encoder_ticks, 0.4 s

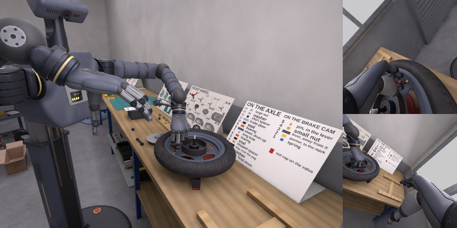R joints 85 79 -60 126 91 -60 15, 470 -241 367, 21 15 -97, 79 55 26, 96, tips 15 -11 124, 21 103 125, 4 105 126, -13 105 122, -28 103 103. L joints 85 51 -102 108 93 -41 -18, 487 122 121, 0 0 -100, -34 94 0, 0, tips 16 -41 123, 24 -52 124, 6 -60 124, -10 -41 58, -21 -40 53. Torso joints 715. Base. Camera 694 -568 523, -29 89 -34, 95 32 2
3010,2948,1362,3482,3084,1368,2223,96,15,-11,124,21,103,125,4,105,126,-13,105,122,-28,103,103,3017,2631,891,3279,3106,1586,1845,0,16,-41,123,24,-52,124,6,-60,124,-10,-41,58,-21,-40,53,715,0,0,2048

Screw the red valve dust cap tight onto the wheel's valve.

3009,2948,1362,3481,3084,1369,2222,96,15,-11,123,21,105,125,4,105,126,-13,106,122,-27,103,103,3012,2624,903,3263,3147,1569,1781,0,16,-52,119,23,-47,122,6,-54,122,-10,-42,56,-22,-41,52,715,0,0,2048
